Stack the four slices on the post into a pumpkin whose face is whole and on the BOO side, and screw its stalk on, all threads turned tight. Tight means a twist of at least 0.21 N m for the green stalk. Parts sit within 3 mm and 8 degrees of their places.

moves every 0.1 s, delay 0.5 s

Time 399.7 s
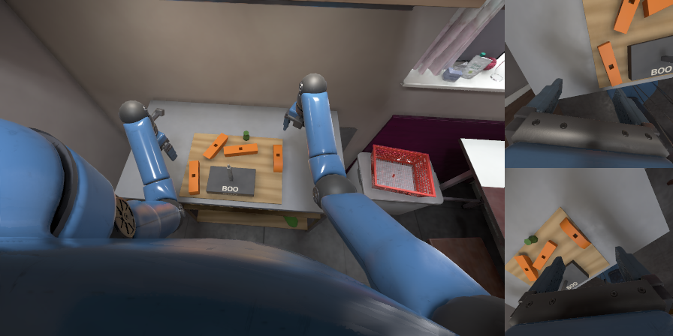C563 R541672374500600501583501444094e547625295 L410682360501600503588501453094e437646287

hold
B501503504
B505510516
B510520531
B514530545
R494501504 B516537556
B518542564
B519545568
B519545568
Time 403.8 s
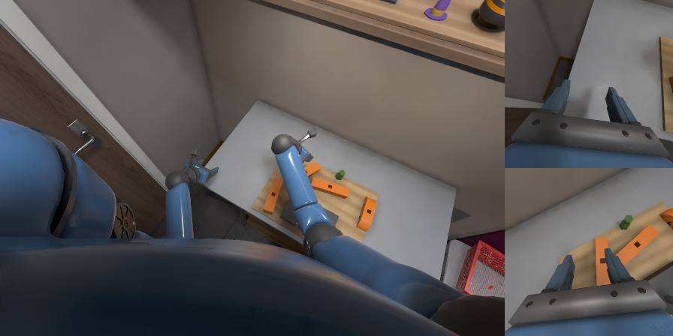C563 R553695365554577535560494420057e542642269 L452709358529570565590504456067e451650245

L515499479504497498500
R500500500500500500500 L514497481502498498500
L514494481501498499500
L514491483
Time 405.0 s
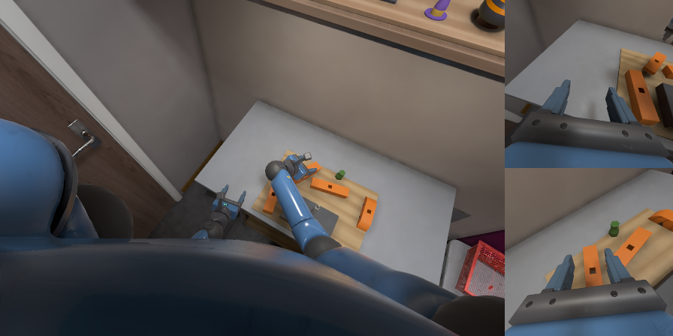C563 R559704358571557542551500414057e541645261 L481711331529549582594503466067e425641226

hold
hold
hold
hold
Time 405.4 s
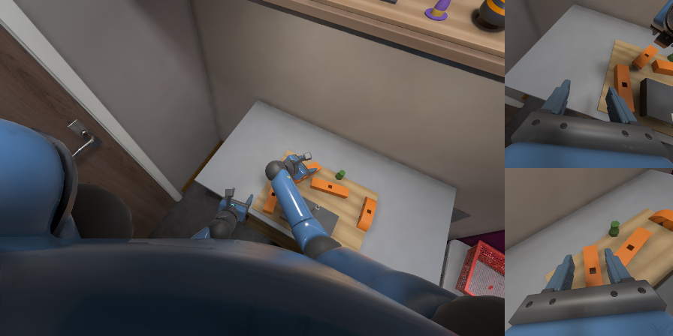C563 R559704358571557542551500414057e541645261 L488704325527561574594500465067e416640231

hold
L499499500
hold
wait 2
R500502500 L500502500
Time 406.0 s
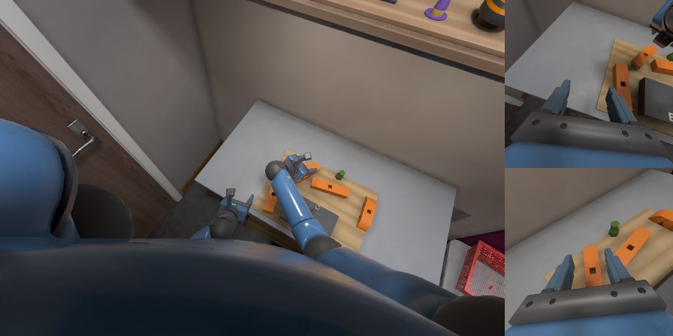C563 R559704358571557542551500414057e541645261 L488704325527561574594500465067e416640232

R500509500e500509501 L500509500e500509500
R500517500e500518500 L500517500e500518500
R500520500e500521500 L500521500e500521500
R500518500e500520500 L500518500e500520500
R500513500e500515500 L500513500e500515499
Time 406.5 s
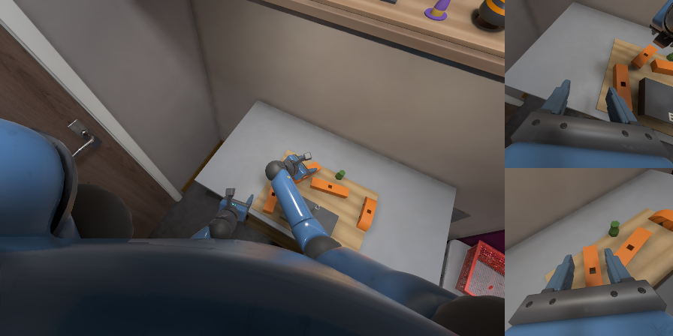C563 R559704358571557542551500414057e541645261 L487704325527561574594500465067e416640231

Re500507500
hold
hold
hold
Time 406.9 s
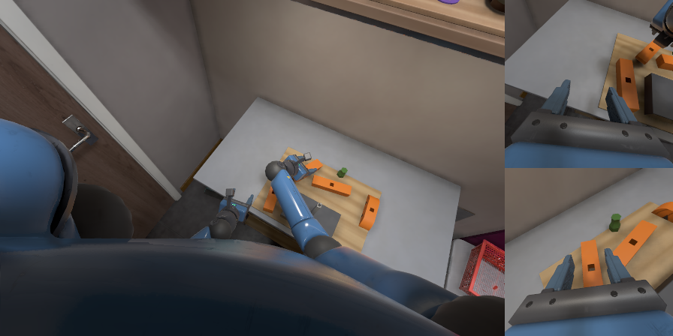C563 R559705358571557541551500414057e541644262 L487705325527561574594500465067e416639231

hold
R503506502
R505513504
R504518504500501500500
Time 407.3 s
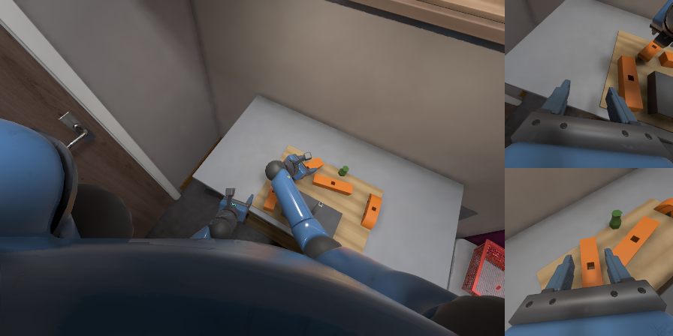C563 R559704358571557541551500414057e541645261 L487704325527561574594500465067e416640231

R503521502
R502517501
R500511500
R499505500
hold
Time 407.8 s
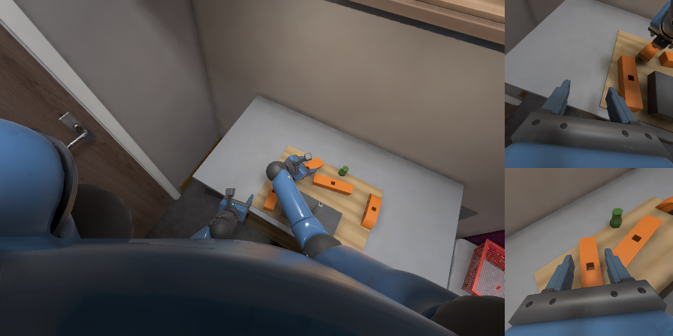C563 R560707359571557542551500414057e541645263 L487704325527561574594500465067e416640231

hold
R501500500500500500460
R501500500500500500460
R500500500500500500460
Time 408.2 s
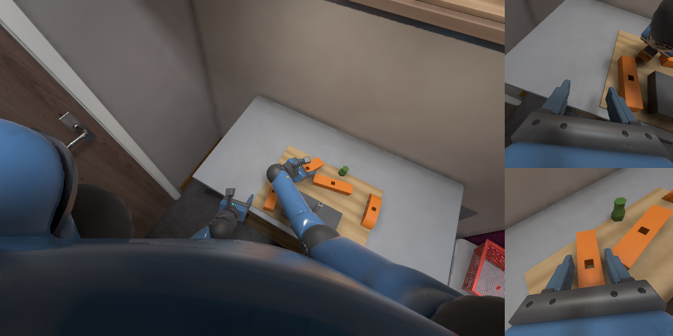C563 R561714359571557541550500413057e540642268 L487704325527561574594500465067e416640231

hold
R500500500500500500460
R500500499500500500490
R500498500500500500490
R500488500500500500490
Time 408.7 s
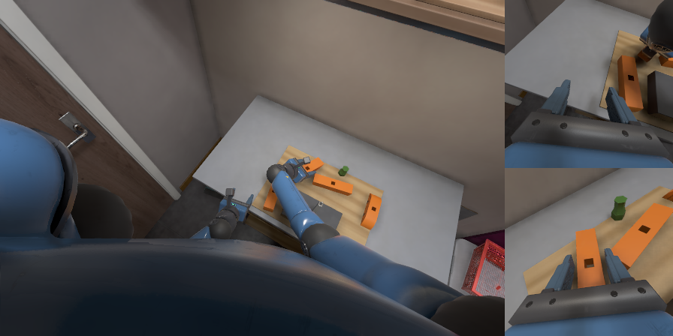C563 R561715360571557541550500413056e540642269 L487704325527561574594500465067e416640231

R500478501501502501500
R499480502504507502500
R499487503507513503500
R498490502509516503500
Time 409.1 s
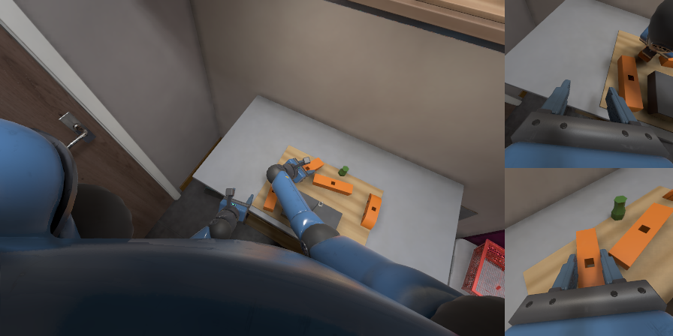C563 R561715359571557541550500413042e540642269 L487704325527561574594500465067e416640231

R499490501509517503500
R500490498508517503500
R500489496507517503500
R500489494507517503500
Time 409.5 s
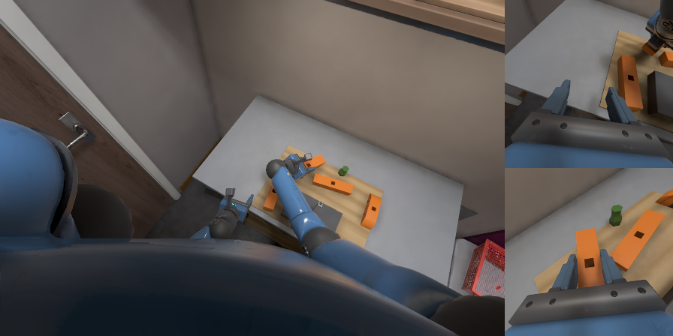C563 R561707360573557538543505410042e540643267 L487704325527561574594500465067e416640232

R500489493508517503500
R500490492508517504500
R501490492507517504500
R501491491506517503500
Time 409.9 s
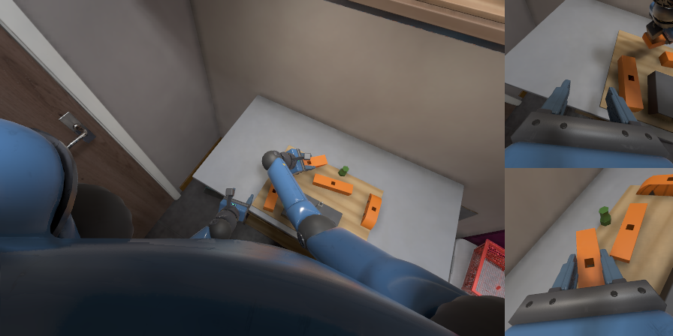C563 R561703360578557526518519403042e538639273 L487704325527561574594500465067e416640231

R501492490507517503500
R501493490507517504500
R501494489507517504500
R501494490507517504500
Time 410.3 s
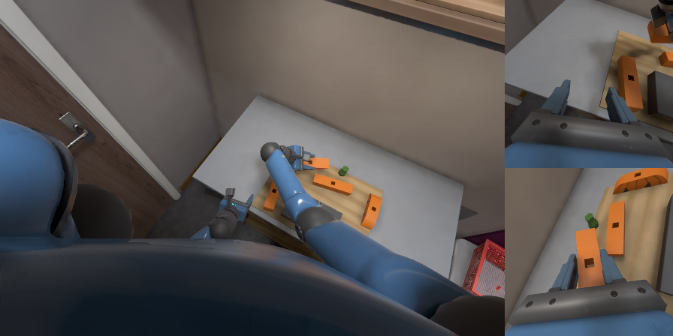C563 R561698357580559512491531405042e536637278 L487704325527561574594500465067e416640231

R502496490507517504500
R502497491507517504500
R502497492508516505500
R503498493508516505500
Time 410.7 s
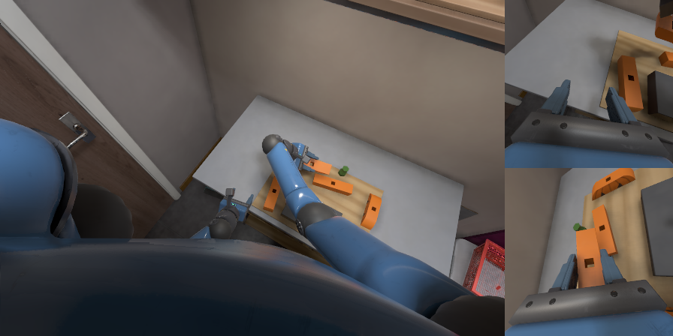C563 R561695352578563497465539415042e537635280 L487704325527561574594500465067e416640231

R503499493507515504500
R501499496504509502500
R501500498501503501500
hold
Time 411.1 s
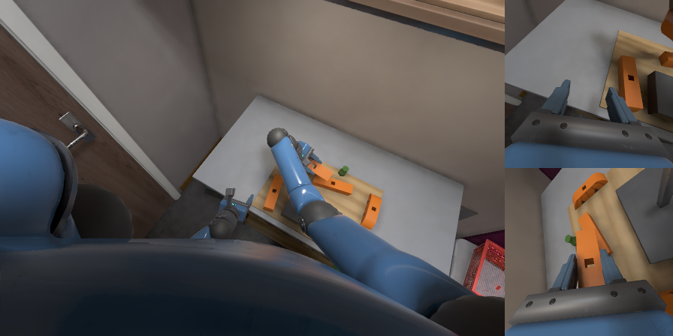C563 R562693348571569485442545432042e538635281 L487704325527561574594500465067e416640231

hold
R499500500501507503500
R498501499502515507500
R498502499501517508500
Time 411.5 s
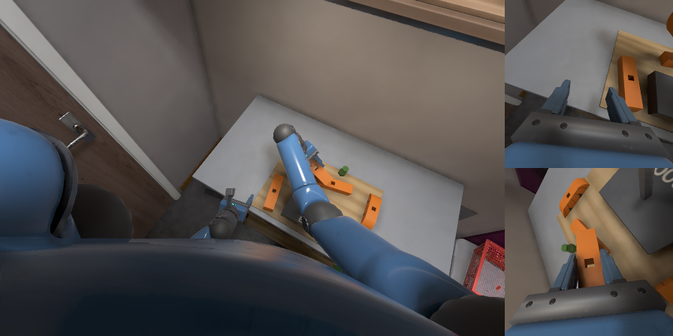C563 R562693346564574479429547447042e541635281 L487704325527561574594500465067e416640231

R498502500501517508500
R497501501502517508500
R497500500502517508500
R497500500502517508500
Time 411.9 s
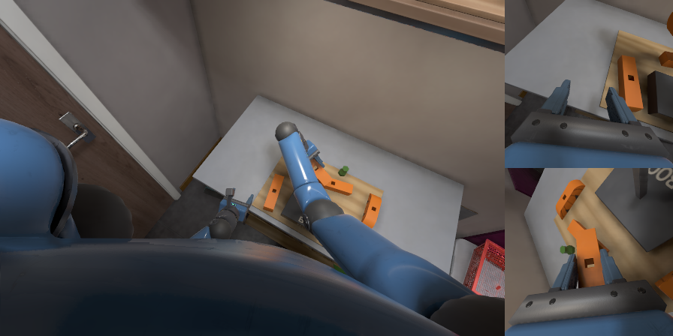C563 R562693346560576475424545454042e541635282 L487704325527561574594500465067e416640231

R497501501502517508500
R496500502502517508500
R496500501501517508500
R496500501501517508500
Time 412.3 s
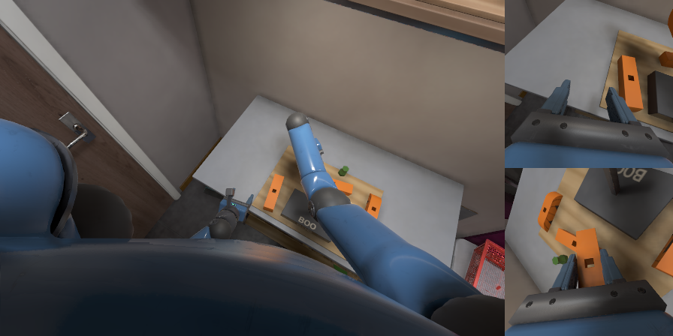C563 R561694346542583463409535477042e545630288 L487704325527561574594500465067e416640231

R496500501502517508500
R496500501502517507500
R496500500502517507500
R495499500502517508500
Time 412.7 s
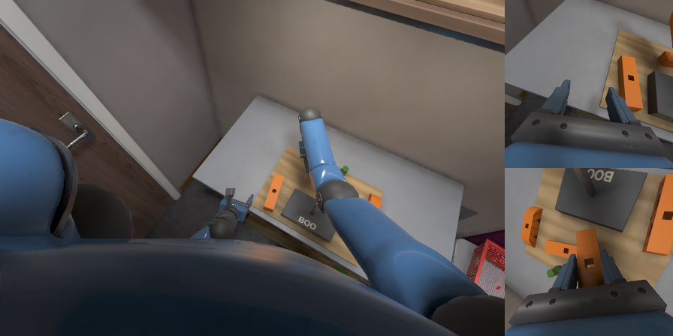C563 R560695346520588458403524503042e549627292 L487704325527561574594500465067e416640231

R495499500502517508500
R496498500502517508500
R496498499501517508500
R495497499501517507500
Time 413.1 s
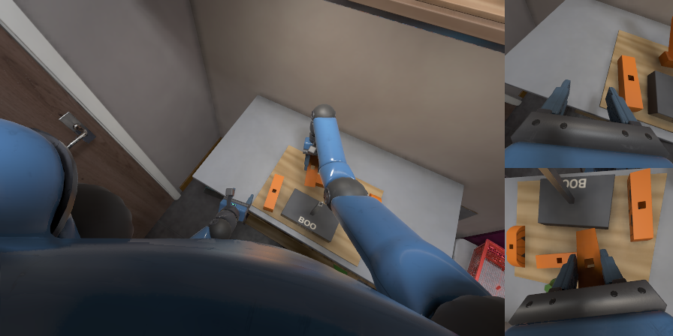C563 R558695347498590457405512529042e554626294 L487704325527561574594500465067e416640231

R495496499501517507500
R496495497501517508500
R497494495501517508500
R496493494500517507500
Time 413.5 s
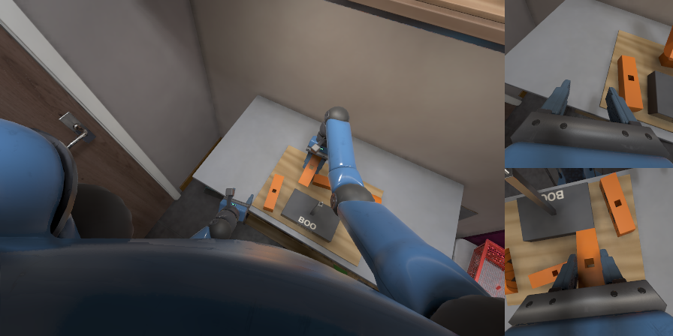C563 R556694347477590463416500554042e559629290 L487704325527561574594500465067e416640231

R496492493500517507500
R497491491500517507500
R497490489500517508500
R498488488499517508500
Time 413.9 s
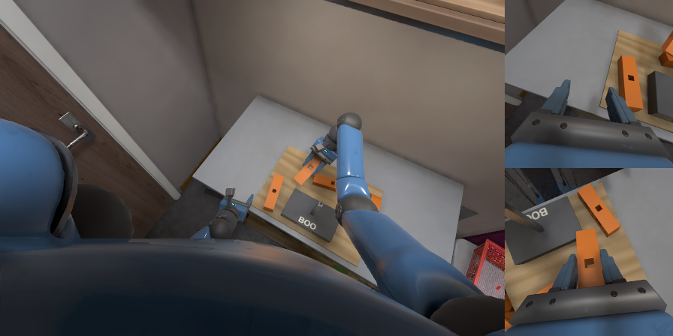C563 R554692346458587474433490574042e562633284 L487704325527561574594500465067e416640231

R498486486498517508500
R499484484498517508500
R499482483498517507500
R500481482498517507500
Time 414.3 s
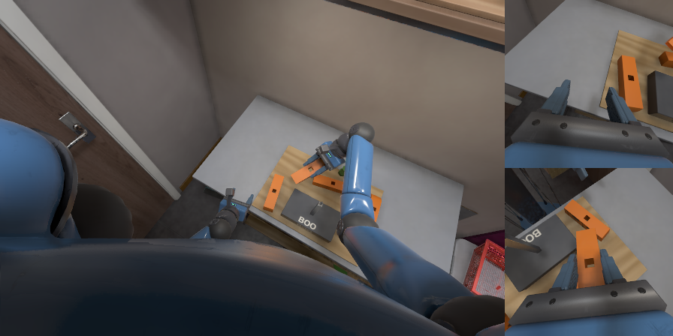C563 R552689342443581487457484589042e563639274 L487704325527561574594500465067e416640231

R501480481498516508500
R501480480497516508500
R502480478497517508500
R503482477497517508500
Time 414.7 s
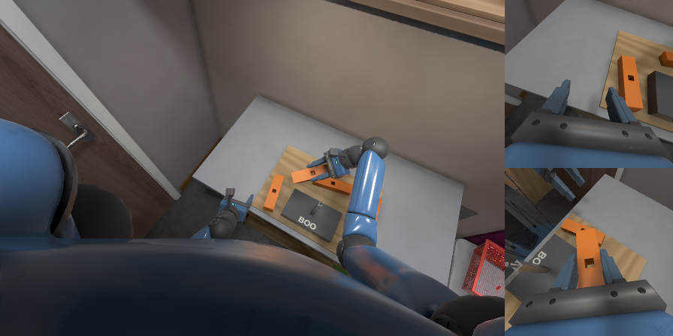C563 R552682336433574503484482597042e563645262 L487704325527561574594500465067e416640231

R504485476496516507500
R504490474496516507500
R503494473496516507500
R502498475496515506500
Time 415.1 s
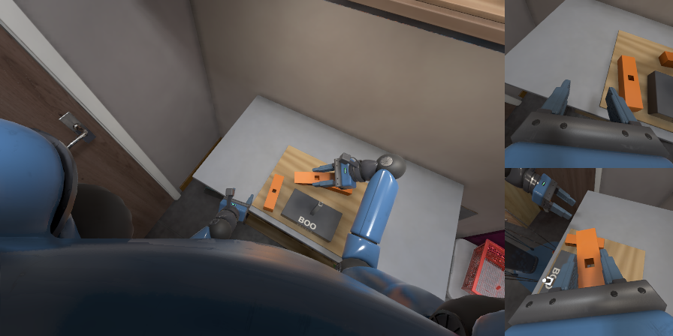C563 R552673327427566519512486598042e560649248 L487704325527561574594500465067e416640231

R502502478497512505500
R501502487498507503500
hold
hold
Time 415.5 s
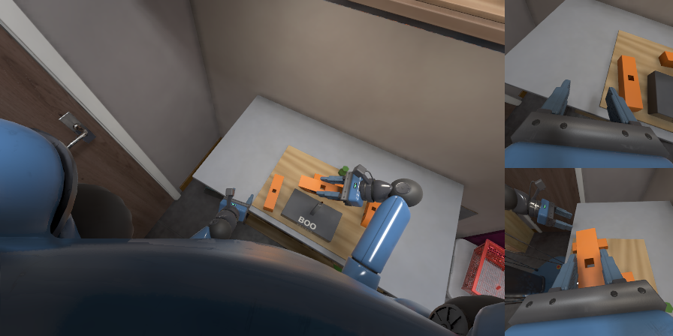C563 R554667316427559535539494592042e553651234 L487704325527561574594500465067e416640231

hold
hold
hold
R501504499
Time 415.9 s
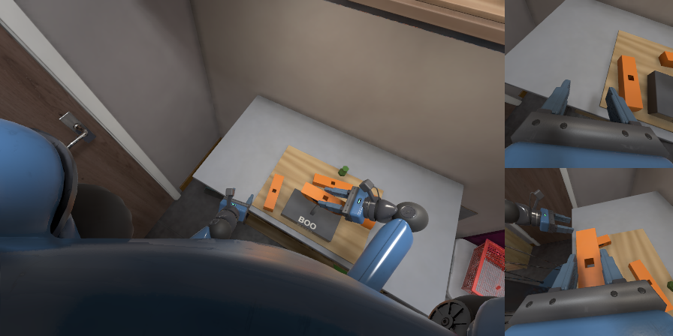C563 R554667308430557543553500585042e545651224 L488704325527561574594500465067e416640232

R501509500
R501514500
R500517500
R500516500
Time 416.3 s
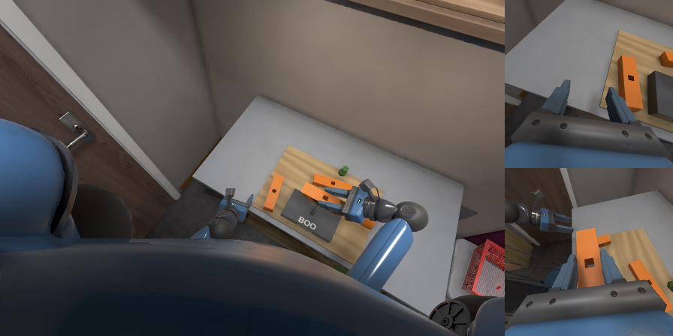C563 R554668308430557543552500585042e545651223 L487704325527561574594500465067e416640231

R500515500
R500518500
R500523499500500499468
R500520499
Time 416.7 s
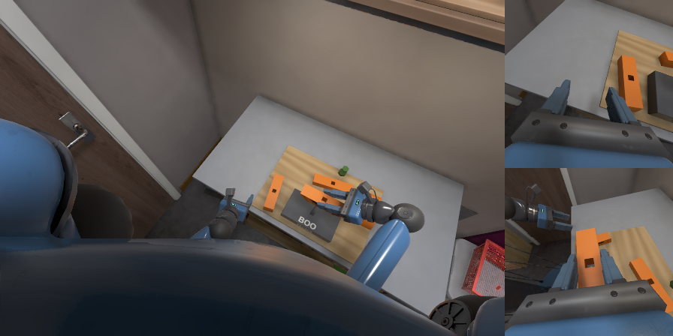C563 R555672308430557543552500585042e545651223 L487704325527561574594500465067e416640231

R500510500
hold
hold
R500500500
